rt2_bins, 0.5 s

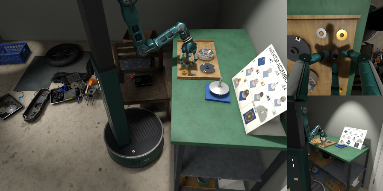R 412 -120 60, 0 0 -100, -48 87 0, 39, tips 0 -28 152, 24 14 152, -25 14 152. Base. Camera -290 -1075 964, 25 65 -72, 91 -42 -6

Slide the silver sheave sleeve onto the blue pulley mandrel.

0 128 128 115 128 128 128 187 128 128 128 128 128 128 128 128 128 128 128 128
